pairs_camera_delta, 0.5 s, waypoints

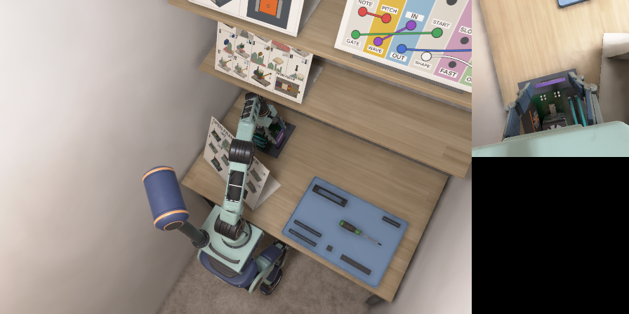R 215 -120 1896, 47 53 71, -52 81 -27, 86. Base. Camera 1800, -19 -41 -89

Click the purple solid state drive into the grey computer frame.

position x=-22 y=-9 z=-42 rotation rx=+9.7 ry=-4.3 rz=-1.9
